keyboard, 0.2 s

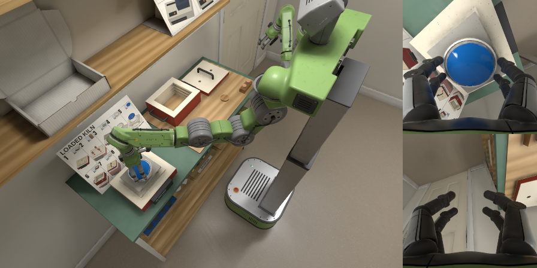R 382 907 1321, -23 93 30, -81 0 -59, 51, tips 18 -34 147, 18 34 147, -18 34 147, -18 -34 147. L -322 976 486, 4 100 -1, 33 -2 -94, 100, tips 19 59 147, 18 -57 147, -18 -57 147, -18 59 146. Base. Camera 1116, -3 82 57, 100 3 0

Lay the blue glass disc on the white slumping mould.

L> z4 thumb 0 -1 0 index 0 1 0 ring 0 -1 0
